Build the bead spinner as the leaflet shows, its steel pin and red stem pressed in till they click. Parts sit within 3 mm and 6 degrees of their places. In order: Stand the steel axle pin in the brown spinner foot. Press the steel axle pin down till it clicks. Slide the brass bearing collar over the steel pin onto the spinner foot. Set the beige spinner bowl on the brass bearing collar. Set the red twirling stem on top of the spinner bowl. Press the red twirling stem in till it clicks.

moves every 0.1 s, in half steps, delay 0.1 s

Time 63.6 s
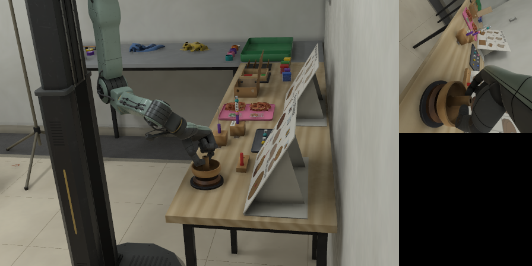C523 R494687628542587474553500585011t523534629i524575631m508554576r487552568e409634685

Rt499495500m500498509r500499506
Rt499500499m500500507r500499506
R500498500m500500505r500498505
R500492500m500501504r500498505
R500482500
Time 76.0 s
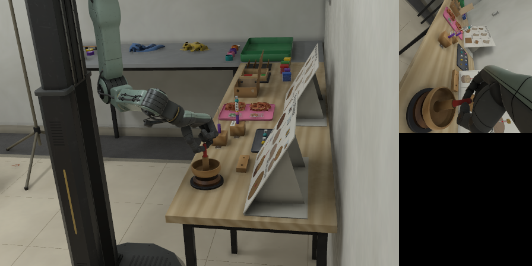C523 R494675628540590480563490577000t523540628i525567630m508552586r487549575e410634685

Rm500500496r500501497
Rm500500496r500501497
hold
Rm500501498r500501498
hold
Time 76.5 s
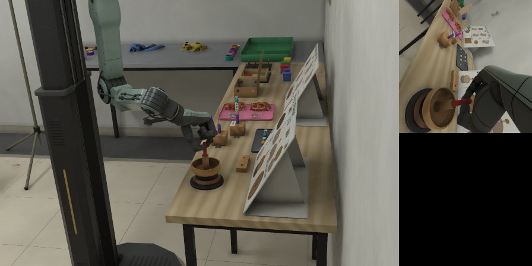C523 R494674628540590480563490577000t522540628i525566631m508553579r487550570e410634685

R500502500
R500504500
R500506500
R500506500t500503499i500497498
Rt500501500i500499500
R500502500t500499500i500501500
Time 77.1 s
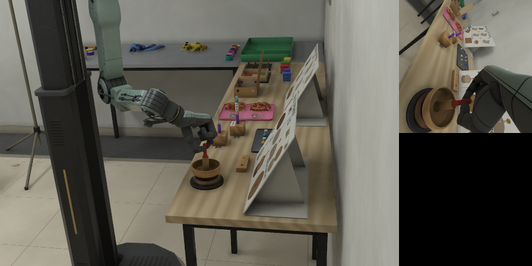C523 R494675628540590480563490577001t522540629i525566631m508553578r487551569e410634685

hold
Rt500499500i500501500
R500494500t500499500i500501500
R500484500t500497500i499503500
R500474500t500494499i499508499m500500503r500499503
R500466500t500491501i498512499m500500507r500499506
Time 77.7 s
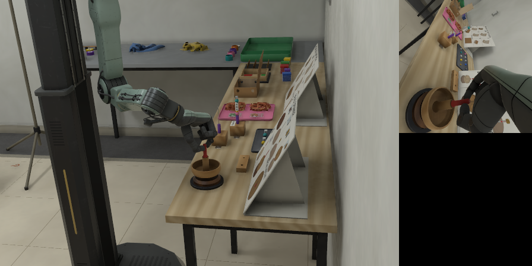C523 R494674628540590480563490577004t522538629i524569631m508553578r487551569e410634685

R500466500t500490502i498513499m500500507r500499507
R498466498t500493501i499509500m500500507r500499506
R487452485t500498499m500500505r500499504
R478436470t500501499r500499503
R473438464t500502499
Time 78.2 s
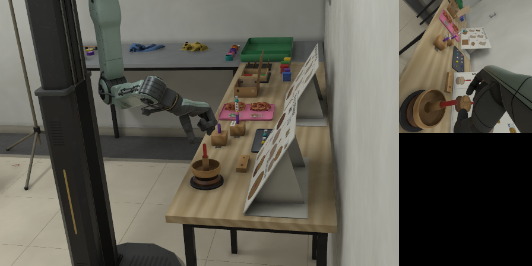C523 R493663627540589480563490577023t522526629i523584630m508553588r487549578e411634683

R473450466r500500501
R484472479
R494492494
hold
R500500500
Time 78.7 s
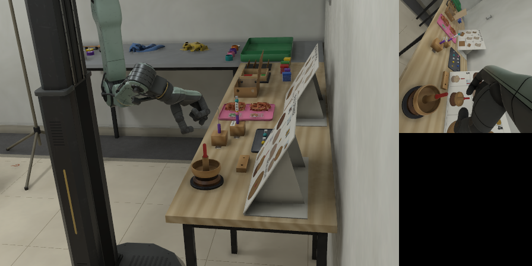C523 R487653620540590480563490577021t522528628i523584630m508553589r487548580e415635677

hold
hold
hold
hold
hold
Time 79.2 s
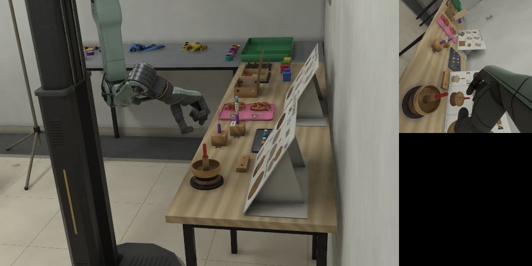C523 R487653620540590480563490577021t522528628i523584630m508553589r487548580e415634677

hold
hold
hold
hold
hold
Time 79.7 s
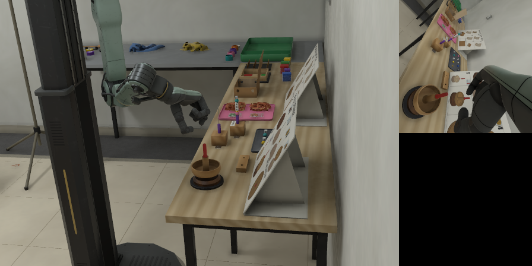C523 R487653620540590480563490577021t522528628i523584630m508553589r487548580e415635677

hold
hold
hold
hold
hold
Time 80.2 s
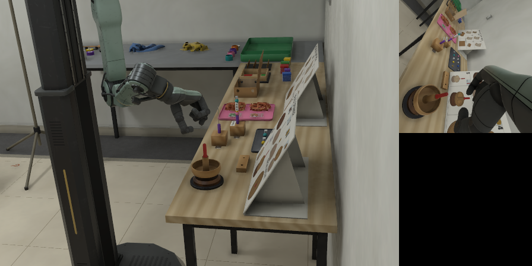C523 R487653620540590480563490577021t522528628i523584630m508553589r487548580e415635677

done
